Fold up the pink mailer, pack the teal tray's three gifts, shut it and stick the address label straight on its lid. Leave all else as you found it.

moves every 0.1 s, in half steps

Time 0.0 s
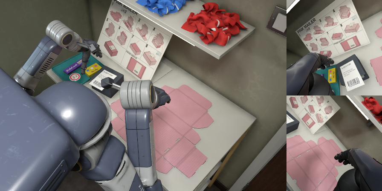C549 R508659367499600500545500589096t515488623i521606624m504606625r487607622l472604602e509663291 L452675440500600500456500410096t515512623i521394624m504394625r487393622l472396602e393671376

R499498498 L499498498
B500499495
B499497482
L499500498 B499493465
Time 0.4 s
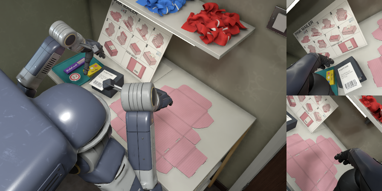C549 R510658363500600500548501588096t515488623i521606624m504606625r487607622l472604602e510663289 L457675439500600500452500412096t515512623i521394624m504394625r487393622l472396602e395671376

B498491450
B498489441
B498488437
B498488439
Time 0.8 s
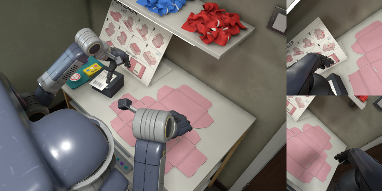C549 R523658341499600500564500577096t515488623i521606624m504606625r487607622l472604602e508663270 L484675425500600500437500422096t515512623i521394624m504394625r487393622l472396602e410671376

B498490447
B498493459
B499496475
hold
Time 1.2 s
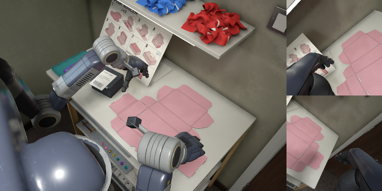C549 R527658327499600500572500570096t515488623i521606624m504606625r487607622l472604602e504663256 L498675415500600500429500430096t515512623i521394624m504394625r487393622l472396602e421671374

hold
R497500503
hold
hold
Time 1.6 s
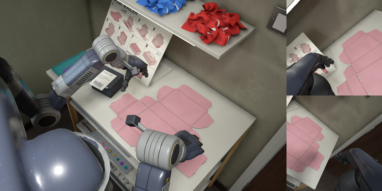C549 R527659329499600500571501570096t515488623i521606624m504606625r487607622l472604602e504663256 L497675416500600500429500429096t515512623i521394624m504394625r487393622l472396602e421671374

hold
hold
hold
hold
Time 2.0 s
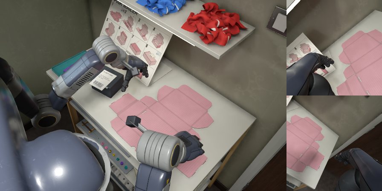C549 R527659328499600500571500570096t515488623i521606624m504606625r487607622l472604602e504663256 L497675416500600500429500429096t515512623i521394624m504394625r487393622l472396602e421671374

Lm500503500
Li498500500m500520498r500513502l500503502
Li496500500m500547483r501546492l502524507
Li495500500m502555459r502561468l506556494
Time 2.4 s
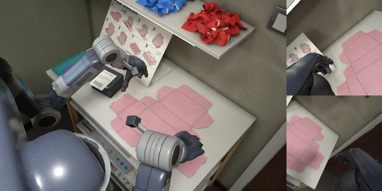C549 R527659328499600500571500570096t515488623i521606624m504606625r487607622l472604602e504663256 L497675416500600500429500429084t515512623i518395624m504430616r488426620l473412608e421671374

Lm502539454r502549450l507561465
Li498500500m502515468r502521458l504537454
Ll501509465
Lm500500496l500500488
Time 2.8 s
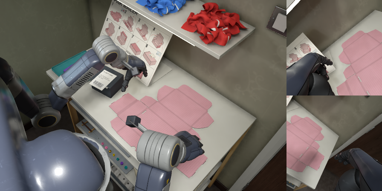C549 R527659328499600500571500570096t515488623i521606624m504606625r487607622l472604602e504663256 L497675416500600500429500429071t515512623i516395624m506456575r490460571l478461563e421671374

Lr500500495l501499495
Rm500497500 Lm500500499
Ri498500500m500480498r500487501l500497502 Lr500499497l501500498
Ri496500500m500453483r500460494l502476507 Ll500500499
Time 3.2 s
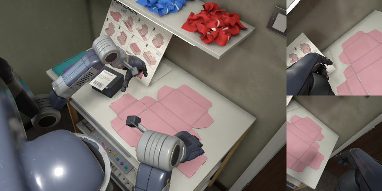C549 R527659328499600500571500570096t515488623i520606624m504593624r487598622l472602604e504663256 L497675416500600500429500429072t515512623i515394624m506456574r490460567l479461560e421671374

Ri495500500m502444459r502439468l506444494 Lr500500499
Rm503461454r503450451l507439465
Ri498500500m502485468r502476453l504463454
Rr501496474l501491465
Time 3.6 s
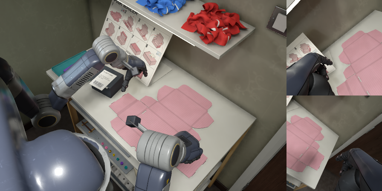C549 R527659328499600500571500570071t515488623i516605624m506544577r490540571l478538569e504663256 L497675416500600500429500429072t515512623i515394624m506456574r490460566l479461559e421671374

Rm500500496r500500491l500500488
Rt500501500i500498500r500500498l501501495 Lt500498500i500501500
R494498505t500510501i500490501m500500499 L499496498500506500500t500490501i500509501
R487496516502498499500t500513501i500488501 L502492499500514500500t500487501i500512501
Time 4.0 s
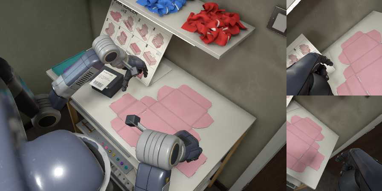C549 R526658329499600500571500570062t515494624i516598625m506544574r490540566l479539560e504663257 L497675416500600500427500432062t515506624i516401625m506456574r490460566l479461559e421671374

R479496531503494497500t500514499i500485494 L506484500500528500500t500492501
R471494546503492497500t500512494i500486488 L508478501500542500500t500494500i500506500
R467492557503492497500t500513486i500487484 L510474499500552500500t500495501i500506501
R465492561505492496500t501511484i500496492 L511472498499556498500t500497500i500502500
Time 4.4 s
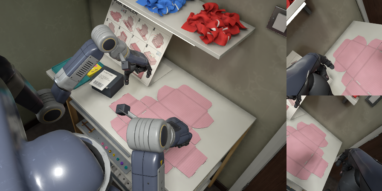C549 R520657340501600502567497574035t516512615i516579611m506544574r490540566l479539560e511662264 L500670416499600500408499460049t515497625i516410625m506456574r490460566l479461559e424669378

R464492560505490496500t500504491i500497494 L513472497499556498500
R464490560505490496500t499501498i500500499e541484554 L513472497500556500500
R464492560505490496500t499503500i500496499m500500499r500500498l500500499e538482557 L511470498500556500500
R464492560505490496500t500501499i500500499m500499500r500500499e529484559 L511470498499556498500
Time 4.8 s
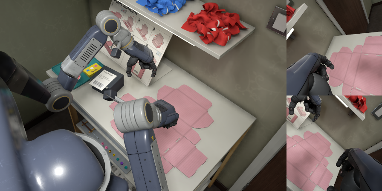C549 R513656354504600506561493579030t515516609i516577609m506544574r490540566l479539560e520659276 L503664415499600500400499503049t515497624i516409625m506456574r490460566l479461559e429663386

R464492560505492496500t500503499i500497499m500500499e524484561 L511472498499556498500
R464492560506492495500t501505499i501495499m500500497r500500497l500500497e519484560 L511472498502554499500
R468502551505492496500t501500499i500501500m500500501r500500501l500500501 L513472497502554499500
R474514541504492499500m500500501l500500501 L513474497500554500500
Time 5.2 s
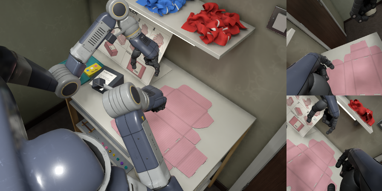C549 R506656367507599509556489582026t516518608i516575608m506543573r490540565l478539559e524655289 L506658415500600500410500544049t515497624i516409625m506456574r490460566l479461559e435655395

R482532526t500497499m500500502r500500502 L510488497500548500500
R491546511502498499500 L507510496500538500500
R497544503 L503526497500522500500
R499532498 L502530499500508500500
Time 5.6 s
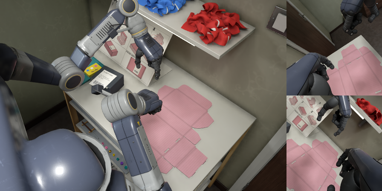C549 R505665369507599510554488583029t516516607i516578608m506543574r490540566l478539560e520659286 L508661415500600500423500564049t515497624i516409625m506456574r490460566l479461559e439650398

R499518498 L499522498500502500500
L497508500
hold
hold
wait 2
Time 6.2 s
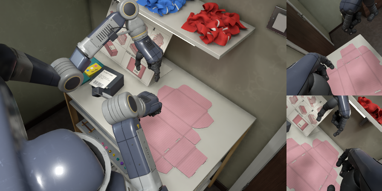C549 R505666369507599510554488583029t516516607i516578608m506543574r490540566l478539560e518661284 L508663415500600500423500564049t515497624i516409625m506456574r490460566l479461559e438651398

R497498497
R495498497 L497498497
hold
L497498497
hold
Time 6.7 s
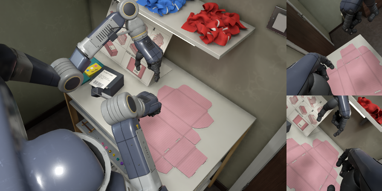C549 R504666369507599510554488583029t516516607i516578608m506543574r490540566l478539560e518661284 L508663415500600500423500564049t515497624i516409625m506456574r490460566l479461559e438651398

hold
R499500498e506496498
R499506498e506502498 L499506498e501504502
R499514498e503514500 L499516498e501516502
R499524498e501528502 L497526500e503526500
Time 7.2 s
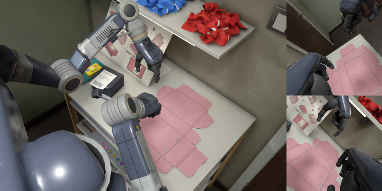C549 R504668369507599510554488583029t516516607i516578608m506543574r490540566l478539560e519662284 L508665415500600500423500564049t515497624i516409625m506456574r490460566l479461559e438653398

R499534498e500536500 L497532500e503534500
R499544498e499540496 L499542498e500540500
R499550498e495544491 L499550498e497542500
R497544500e496542495 L496544498e497540500
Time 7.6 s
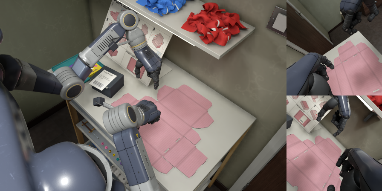C549 R505678369507599510554488583029t516516607i516578608m506543574r490540566l478539560e518671283 L508674415500600500423500564049t515497624i516409625m506456574r490460566l479461559e437662397

R497538500e500538500 L496536498e500538500
R499536498e502538499 L499536498e501536502
R499536498e503538500 L499536498e501536502
R499538498e500538500 L499536498e501536502
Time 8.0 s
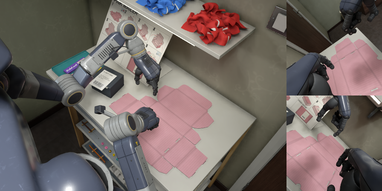C549 R505686369507599510554488583029t516516607i516578608m506543574r490540566l478539560e518679283 L508683415500600500423500564049t515497624i516409625m506456574r490460566l479461559e437671397

R499536498e500538500 L499536498e501536502
R497534500e501536502 L499536498e503536500
R496534498e501536502 L497534500e503536500
R499538498e502538499 L497536500e501538502
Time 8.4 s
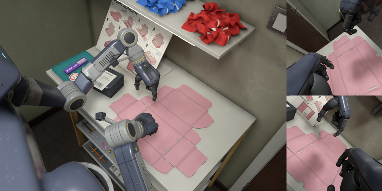C549 R504695369507599510554488583029t516516607i516578608m506543574r490540566l478539560e518688283 L508691415500600500423500564049t515497624i516409625m506456574r490460566l479461559e437679397

R499538498e503538500 L499536498e501538502
R499538498e500538500 L499538498e501538502
R499538498e499540498 L499538498e500538500
R499538498e500540500 L499538498e501538502
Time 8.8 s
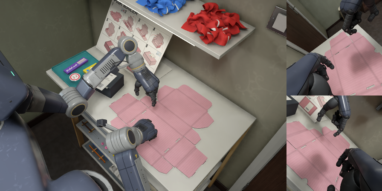C549 R505704369507599510554488583029t516516607i516578608m506543574r490540566l478539560e518697282 L508700415500600500423500564049t515497624i516409625m506456574r490460566l479461559e437688397

R499538498e501538502 L499538498e501538502
R497538500e502538499 L497538500e501538502
R497536500e501538502 L497536500e501536502
R499536498e501538502 L499536498e501538502
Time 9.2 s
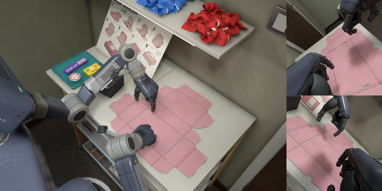C549 R504712369507599510554488583029t516516607i516578608m506543574r490540566l478539560e518705283 L508709415500600500423500564049t515497624i516409625m506456574r490460566l479461559e437697397

R499538498e502540499 L499538498e501538502
R499536498e501538502 L499536498e501538502
R499528498e506536508 L499528498e503534503
R499518498e508526509 L499518498e505526503
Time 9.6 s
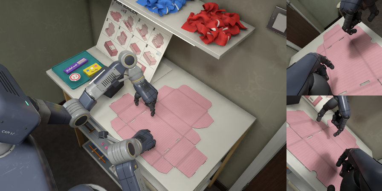C549 R505720369507599510554488583029t516516607i516578608m506543574r490540566l478539560e518714283 L508717415500600500423500564049t515497624i516409625m506456574r490460566l479461559e438705398

R497508500e504512505
Re500502500
hold
hold
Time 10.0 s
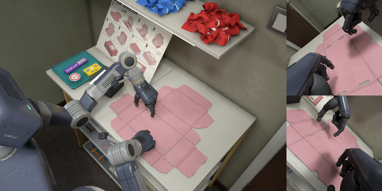C549 R504721369507599510554488583029t516516607i516578608m506543574r490540566l478539560e519715284 L508718415500600500423500564049t515497624i516409625m506456574r490460566l479461559e438707398

hold
R500506500 L502516499
R501512502 L504530499
R504518502498500501500 L506540498500502500500
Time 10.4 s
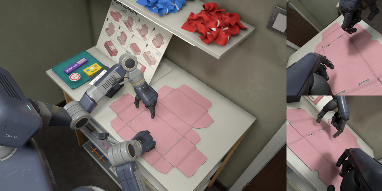C549 R505723369507599510554488583029t516516607i516578608m506543574r490540566l478539560e518716283 L509721415500600500423500564049t515497624i516409625m506456574r490460566l479461559e437708397

R504526502497500503500 L509544498
R505530503 L503538500
R505528503498500501500 L496530501
R503520503498500501500 L494528502
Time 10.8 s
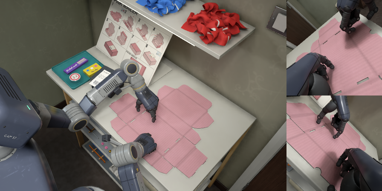C549 R506729370505600508555490583029t516516607i516578608m506543574r490540566l478539560e516717280 L510727415500600501424500565049t515497624i516409625m506456574r490460566l479461559e436709396

R503514503498500501500 L493536504i499500501
Lt499500500
hold
hold
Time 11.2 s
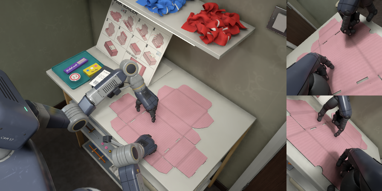C549 R506730370505600507555491583029t516516607i516578608m506543574r490540566l478539560e515717279 L510727415501600501424500565049t515496624i515409626m506456574r490460566l479461559e436709396

hold
Li499501500
Lt499501501
R501502504
R502502506
R502502506 L494538505i499501500
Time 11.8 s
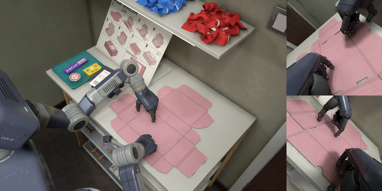C549 R506730370505600508555491583029t516516607i516578608m506543574r490540566l478539560e515718280 L510727415501600501424500565048t515497625i515409626m506456574r490460566l479461559e436709396

hold
Lt499500500i499502500
Lt500495500i500507500m500500498r500500498l500500499
R501502504 Lt500494500m500500497r500500497l501500497
R502510506 Lt500495500i500506501m500500497r500500497
R505514509 Lt500496500i500505501m500500497r500500497l501500497
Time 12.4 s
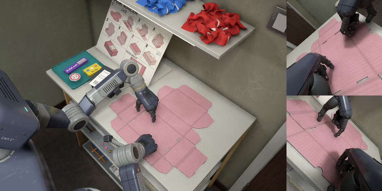C549 R507731371505600508555491583029t516516607i516578608m506543574r490540566l478539560e515718280 L510727415501600501424500565049t516496624i515408625m506456572r490460564l479461557e436709396

R509510511 Lt500497501i500504501m500500497l500499498
R512506511 Lt499499500m500500498r500499499l500499499
R509506511 Li500503500m500501500l500500501
R508504509e508496501 Lm500500502r500499501
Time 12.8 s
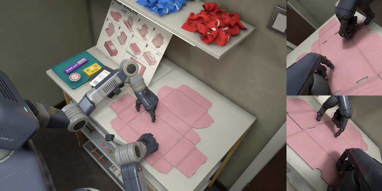C549 R508732372505600507555491583030t516516607i516578608m506543574r490540566l478539560e516717280 L510727415501600501424500565048t516496624i516408625m506456569r490460562l479460556e436709396

R506498508 Lt499500500l500500502
R505492506 Lm500500502r500500502
R500492500
R496500498t499502499 Li499502501m500500501l500500501
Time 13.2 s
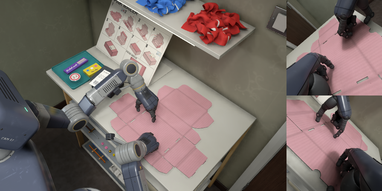C549 R508730372505600508555491583031t516515608i516578608m506543574r490540566l478539560e517717281 L510727415501600501424500565049t516497624i516408625m506457571r490459564l478460557e436709396

R496510498t499502499 Lm500500501r500500501
R500514503 Lt499500501
R505510506t501500500 Lm500500501
R508506509t501499500
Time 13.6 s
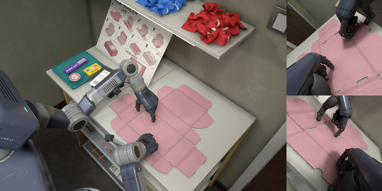C549 R508732372505600508555491583029t516517607i516578608m506543574r490540566l478539560e516717280 L510727415501600501424500565048t515496624i515408625m506457572r490459565l478460558e436709396

R508506509 Lt500499500i500504500
R505504506 Lm500500499r500500499
R505496506 Ll501500499
R505486506502500499500t499501500 Li500503501
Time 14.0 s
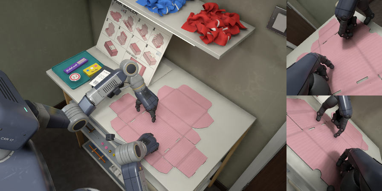C549 R508731372505600507555491583031t517515607i516578608m506543574r490540566l478539560e517717281 L510727415501600501424500565049t516496624i515408625m506456572r490459564l478460558e436709396

R506474508506500498500 Lt499499501
R509466511507500496500
R513458515508500494500 Lt499500501i499502500l500500501
R520456520509500492500t499503498e525480520 Lt499499500i500504500
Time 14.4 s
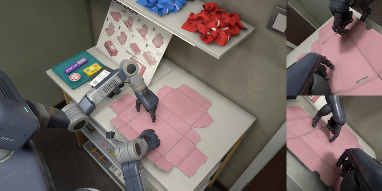C549 R510725374508599512554486583032t516514609i516578608m506543574r490540566l478539560e519715283 L510727415501600501424500565048t516496624i515408625m506456572r490459564l479460557e436709396

R528460529t499504497e531476524 Lt499498500
R533468535e529474531 Lt499499500l500500499
R538478541t499504497e525476529 Li501503501
R542490546t500504498e521480524
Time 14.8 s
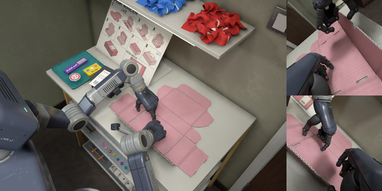C549 R516717380509599514554483583029t516516607i516578608m506543574r490540566l478539560e525710289 L510727415501600501424500565048t516496624i514408625m506456572r490459564l479460557e436709396

R546504548e516484518 Li501502501l500500501
R546516548t500501499e512488514 L493536501497500503500t500500501
R545530546 Lt499500501m500500501r500500501
R536532535500498500500t500499500 Li501503500
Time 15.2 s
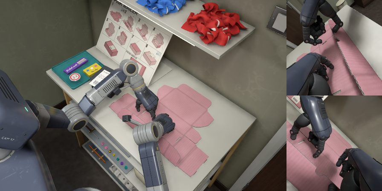C549 R525720389509599514554483583027t516519606i516578608m506543574r490540566l478539560e527707293 L510727415501600501424500565048t516496624i514408625m506456572r490459564l478460558e436709396

R508510512502492499500t500498500 Lt500498500i501505500m500500499r499500500
R485486489502484499500t499498500 Lr500500499l501500499
R474482472500474500500 Li501504501
R469484461500466500500t499498500 Lt499499501i500503501
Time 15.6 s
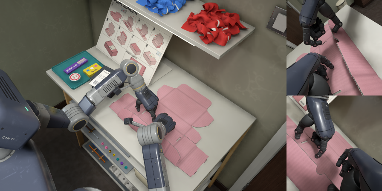C549 R524719388508599515543483589029t516517606i516578608m506543574r490540566l478539560e528707289 L510727415501600501424500565049t516496624i515408625m506456571r490459564l479460558e436709396

R472490455501464502500e499502443
R479498457501464502500e498502439 Lm500500501
R489504459503464500500e489504435 Li501502500
R497508463506464500500 Lr500500501l500500501
